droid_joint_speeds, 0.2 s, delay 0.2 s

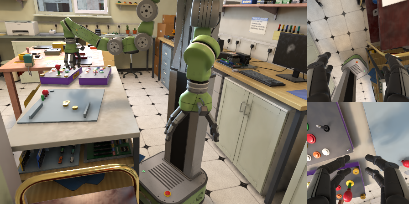R joints 45 7 59 51 110 160 25, 416 -537 134, 0 0 -100, 77 63 0, 36, tips 18 -26 146, 18 26 146, -18 26 146, -18 -26 147. L joints 38 -12 82 45 115 154 -142, 417 462 138, 0 0 -100, 79 -62 0, 126, tips 18 74 147, 18 -74 147, -18 -74 147, -18 74 147. Torso joints 747. Base. Camera 868 805 494, -59 -70 -41, -77 64 3

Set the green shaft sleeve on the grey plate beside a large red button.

[0.00, 0.01, -0.02, 0.00, 0.01, -0.01, 0.00, 0.71, 0.000, 0.000, 0.000, 0.000, 0.000, 0.000, 0.000, 0.000, 0.000, 0.000, 0.000, 0.000, -0.01, 0.00, 0.01, 0.00, -0.01, 0.00, 0.00, 0.00, 0.000, 0.000, 0.000, 0.000, 0.000, 0.000, 0.000, 0.000, 0.000, 0.000, 0.000, 0.000, 0.000, -0.023, 0.010, 0.52]
